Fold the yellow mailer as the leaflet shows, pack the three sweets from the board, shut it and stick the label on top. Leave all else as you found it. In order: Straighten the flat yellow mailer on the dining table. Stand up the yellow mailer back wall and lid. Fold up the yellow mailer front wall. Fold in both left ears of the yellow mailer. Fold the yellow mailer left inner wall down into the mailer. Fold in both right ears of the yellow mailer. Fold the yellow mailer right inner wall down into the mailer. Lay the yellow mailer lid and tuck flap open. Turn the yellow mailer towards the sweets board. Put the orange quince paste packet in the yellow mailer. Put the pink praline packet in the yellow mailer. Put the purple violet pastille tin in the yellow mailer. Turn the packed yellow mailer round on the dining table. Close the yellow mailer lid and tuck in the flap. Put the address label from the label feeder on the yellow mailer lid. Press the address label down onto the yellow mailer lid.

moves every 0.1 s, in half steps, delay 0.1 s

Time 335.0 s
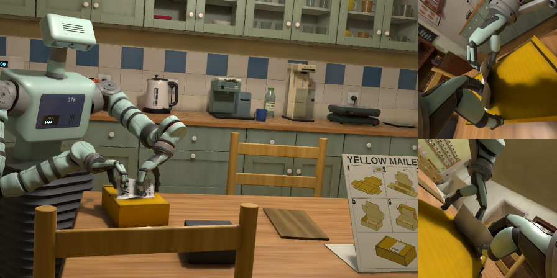C508 R444591611551574456558432455011t513527603i518551605m504551605e340602626 L463594621509600497558498581050t513492605i518430605m503429605e452564706

R500498494515472516500t501492501i500503500m499504500
R502500496515472516500t501493501i500502500m499503500 L499506501
R499502496512472516500 Li500495499
R495500494509472516500t499499500i500501500
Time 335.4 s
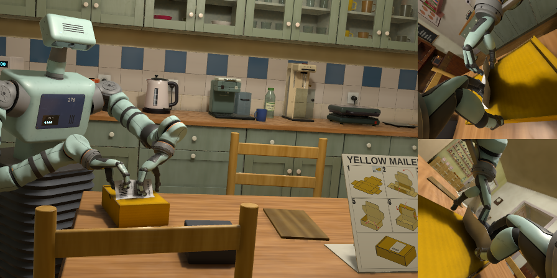C508 R444591611549584475575445463023t514519604i518555605m503555605e338596615 L463594621508600497558498581053t513492605i518424605m503429605e452564707

R493500495508470517500t499503500i500501500m500501500 Li500501500
R492498497506470519500i500501500 Li500503501
R492498497506472519500i500501500 Li500505501
R489498497506474516500i500502500m500502500 Li500506501
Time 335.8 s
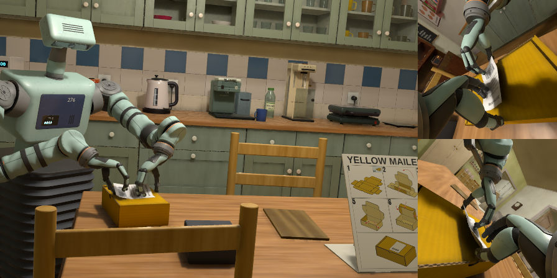C508 R442592610541591489588458479022t513521605i518556605m503556605e336587603 L463594620509600497558498581054t513492605i518421605m503429605e452565707

R478494490502480511500 Li500508501m500500501
R470488484501484507500t500498500i500503500m500503500 Li500510500
R469480472503486503500i500502500 Li500511500
R469472460501486501500t500497500i500502500 Li500511500
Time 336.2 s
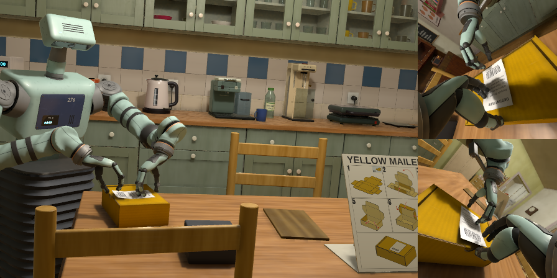C508 R437590607535594497593465492025t513521605i518558605m503559605e331577595 L463594620508600497558498581052t513492605i518425605m503430605e452565707

R468468453499484501500t500497500i500502500m500502500 Li500509500m500499500
R471468453500484500500i500502500 Li500508500
R482478471 Li500508500m500498500
R493488490500496500500
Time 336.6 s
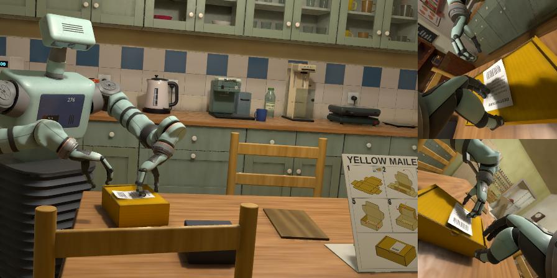C508 R430584597535594501594465502030t513518605i518561605m503561605e322566589 L463594620508600497558498581051t513492605i518429605m503430605e452565707

Lm500499500
Li500507500m500501500
Lm500501500
hold
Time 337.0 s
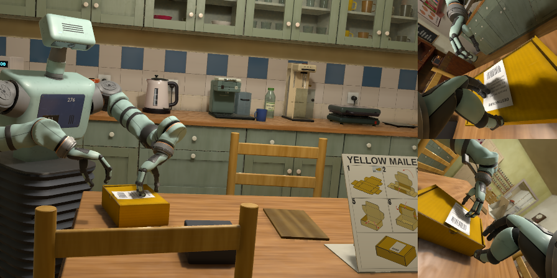C508 R430584596535594501594465503031t513518605i518561605m503561605e321564589 L463594620508600497558498581051t513492605i518429605m503429605e452565707

Li500507500
hold
hold
R500496506
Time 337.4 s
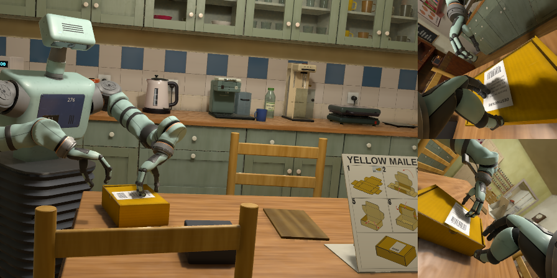C508 R430584596535594501594465503031t513518605i518561605m503561605e321564589 L463594620508600497558498581050t513492605i518430605m503429606e452565707

hold
hold
hold
R496496493500496500500t500497500i500502500m500503500 L503486506503498497500t500498500i500504500m500501500
R491494481500494500500t500498500m500502500 L503472506503494497500t500491500i500507500m500503500
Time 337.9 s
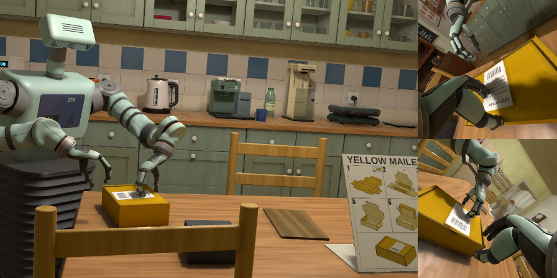C508 R429584597535594501594465503031t513518605i518561605m503561605e321564589 L463594620508600497558498581050t513492605i518430605m503429606e452565707

R490490477499492501500t500496500i500504500m500504500 L497474503500484500500t501480498i500510499m500508499
R488488478500490500500t500498500i500502500m500502500 L493488501497472500500t501479496i500512498m500509498
R488490478500492500500t500495500i500505500m500505500 L494496503497466500500t500502500i500498500m500501500
R488492478500492500500t500498500i500502500m500502500 L494496503496464501500m500499501
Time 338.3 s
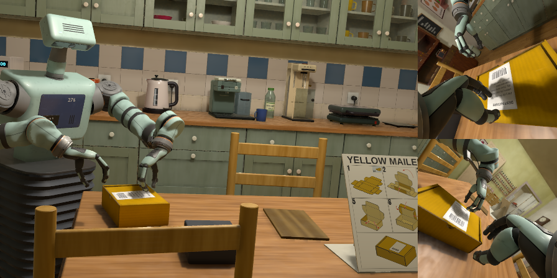C508 R428582592534594503593465509037t512515605i518564605m503564605e319561588 L463591620509600498547497588025t513476603i518442604m503436605e453565708

R491490478500492500500t500494500i500505500m500505500 L496496501496464501500t499512502
R491490478500492500500t500498500i500502500m500502500 L494498503497464500500i500498500m500501500
R488492478500490500500t500494500i500506500m500506500 L494498503497464500500t500501500m500501500
R488492478500490500500t500498500i500502500m500502500 L496498501497466500500t500499500i500501500m500502500
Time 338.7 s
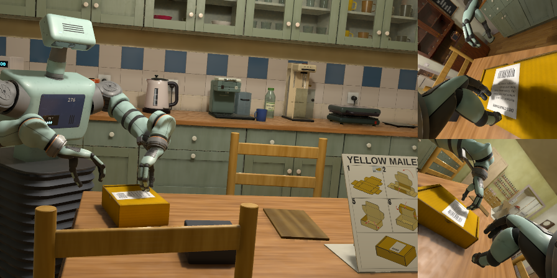C508 R425581586534594506593465515046t512510605i518569606m503569605e318559587 L462590620510600499521499598037t513485604i518436605m503435605e454569712

R488490478499492501500t500494500i500506500m500506500 L494498500497466500500
R490490480499492501500t500497500i500502500m500502500 L494498503496464501500t500498500i500502500m500502500
R491492478500492500500t501494500i500506500m500506500 L494496503496464501500t500496499
R490492480500492500500 L493498501499468501500t501491499i500505500m500503499
